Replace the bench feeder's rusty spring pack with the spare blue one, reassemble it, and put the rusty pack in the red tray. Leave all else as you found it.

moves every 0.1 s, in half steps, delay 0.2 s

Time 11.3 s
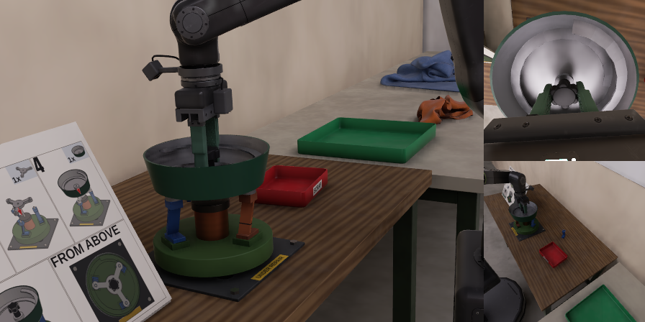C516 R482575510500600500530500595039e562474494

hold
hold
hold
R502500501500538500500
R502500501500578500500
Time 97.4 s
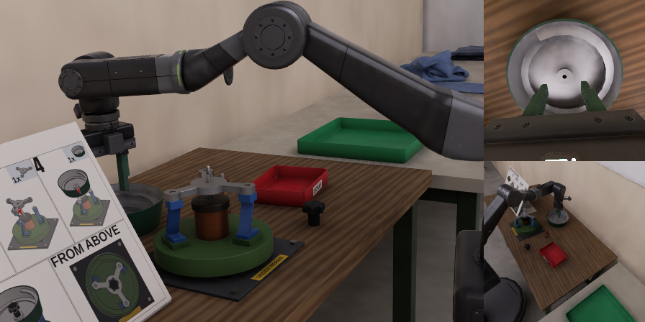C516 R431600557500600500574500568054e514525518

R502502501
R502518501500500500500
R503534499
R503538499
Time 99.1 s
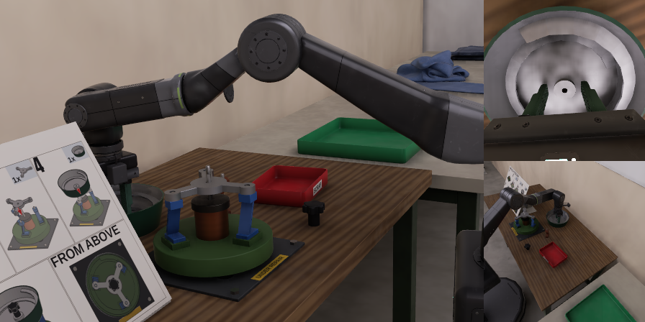C516 R431615557500600500574500568054e512529519

hold
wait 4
R503472499
R503442499
R506406496
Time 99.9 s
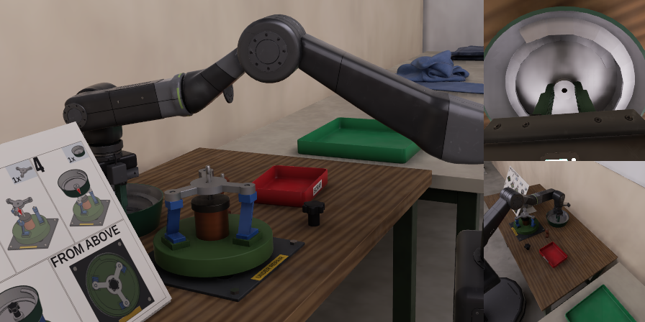C516 R431615557500600500574500568033e512530519

R514388490500502500500
R523384480500504500500
R532394473
R545406460500504500500
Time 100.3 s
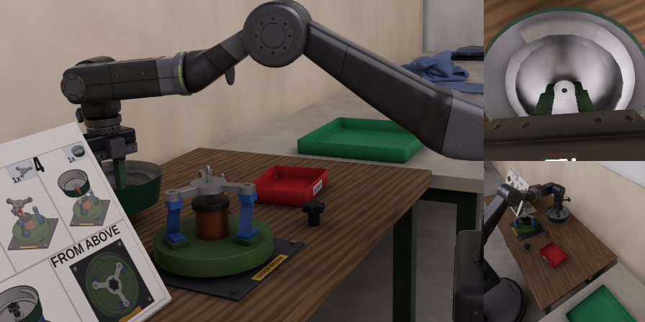C516 R432599556500600500574500567033e515522518

R554416450
R564428441500504500500
R569440436500504500500
R574448434500504500500
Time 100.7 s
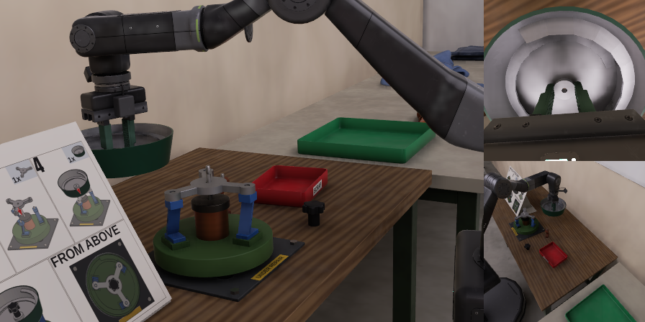C516 R440579548500600500576500565033e525505512

R577454433500504500500
R577458431
R576460428500502500500
R578464429500504500500
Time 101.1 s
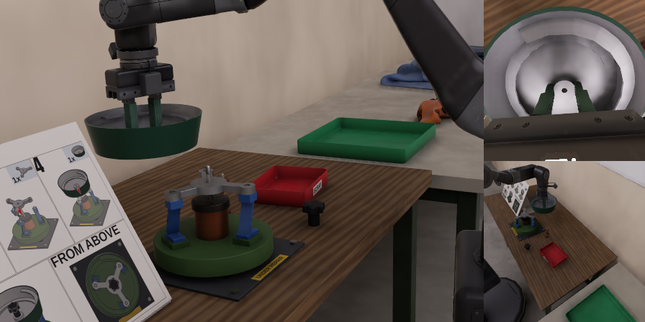C516 R456569534499600500578500563033e541487504

R577474431
R574496434498502499500
R566520440
R542540463
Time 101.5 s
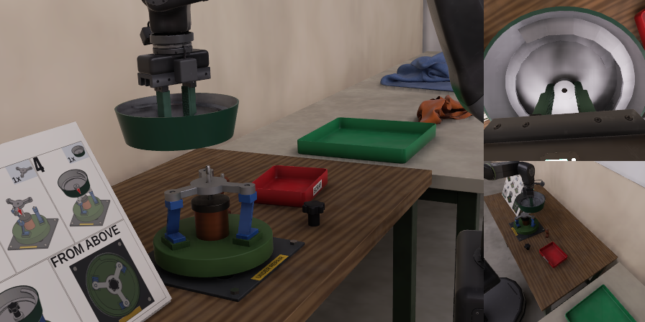C516 R472563519499600500580501561033e559476497

R520544485
R505530497
R502506501500502500500
hold
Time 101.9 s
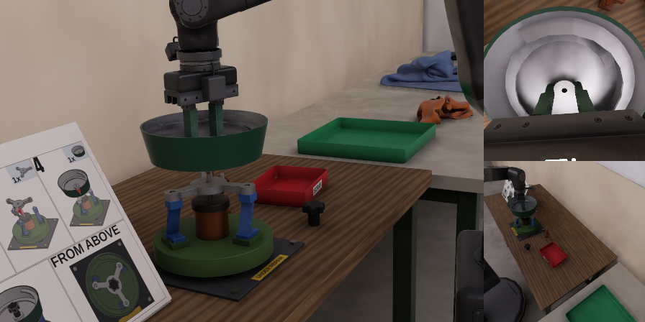C516 R481570510499600500580501560033e565473494

hold
R502502501
R503508499
R503506499
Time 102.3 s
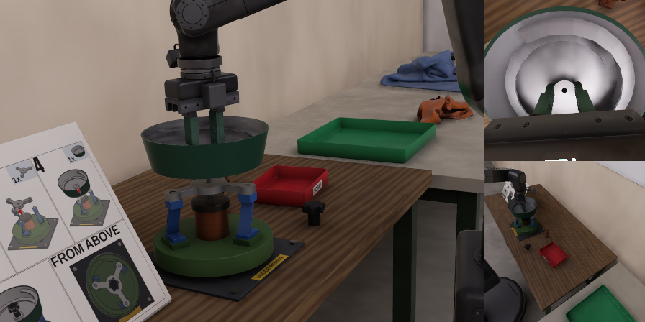C516 R481572510499600500580501560033e564473494

hold
hold
R504502501
R504508501
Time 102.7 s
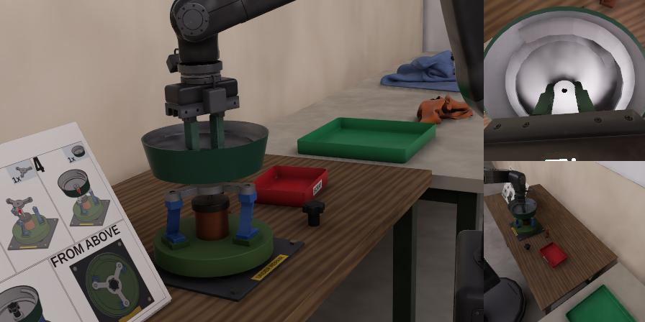C516 R481574510499600500580501560033e563474494

R502512501
R502510501
R502504501
hold
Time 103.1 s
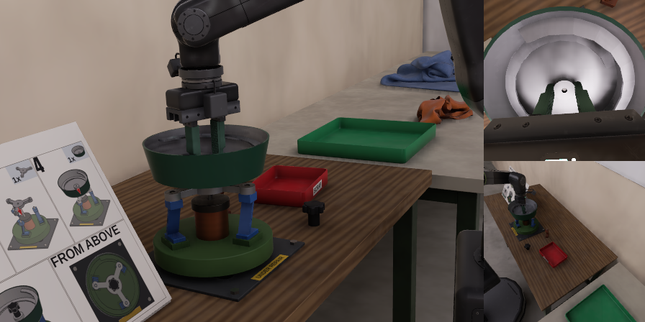C516 R482576510499600500580501560033e562474494

hold
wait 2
R502500501
R502506501
R502510501
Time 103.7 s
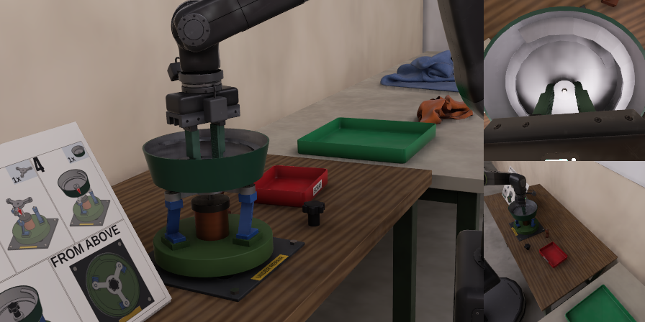C516 R481577510499600500580501560033e562474494

R503510499
hold
hold
hold
